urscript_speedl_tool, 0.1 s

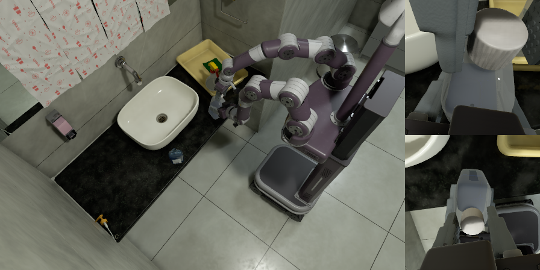R 25 1245 946, -18 98 0, 62 12 77, 40. L 5 1338 948, -56 47 68, 81 16 56, 60. Camera 1442, -5 87 49, 100 6 0

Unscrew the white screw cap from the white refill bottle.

speedl(in_tool([0.005, 0.002, 0.003, 0.08, -0.02, 1.91]), a=5) # right
rq_move(145) # right
speedl(in_tool([0.000, 0.000, 0.000, 0.00, 0.00, 0.00]), a=5) # left
rq_move(115) # left
